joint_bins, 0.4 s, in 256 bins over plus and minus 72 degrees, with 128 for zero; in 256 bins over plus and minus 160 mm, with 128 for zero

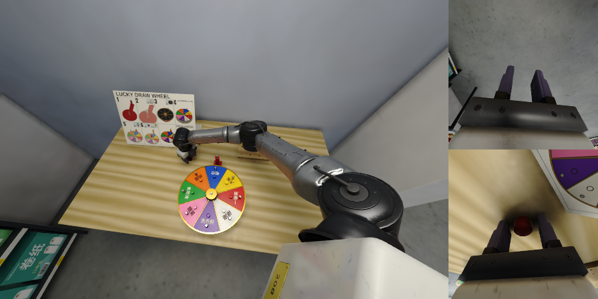R joints 54 35 -70 66 -116 77 -150, 597 -301 19, 0 0 -100, -2 -100 0, 52. L joints 79 74 -97 131 76 -79 -1, 360 330 187, 0 0 -100, -86 -51 0, 34. Torso joints 420. Base. Head -56 57. Camera 199 -58 737, 31 -46 -83, -83 -56 0

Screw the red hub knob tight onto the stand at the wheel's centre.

128 128 128 128 128 128 128 16 128 128 128 128 128 128 128 92 128 128 128 128 128 128
